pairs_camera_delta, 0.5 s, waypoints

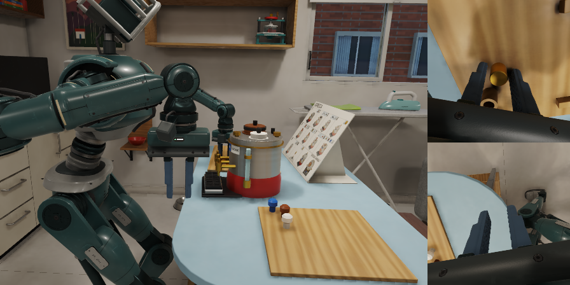R -67 93 612, -3 97 22, -100 -1 -9, 24. L 49 68 1407, -2 97 24, 87 13 -47, 32. Base. Camera 428, 2 -97 -24

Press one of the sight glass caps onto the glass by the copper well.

R: position x=+0 y=+0 z=+0 | L: position x=+0 y=+2 z=+0 rotation rx=-0.1 ry=+0.9 rz=+0.3 grip=-21 | base forward=+0 left=+0 turn_left=+0.0
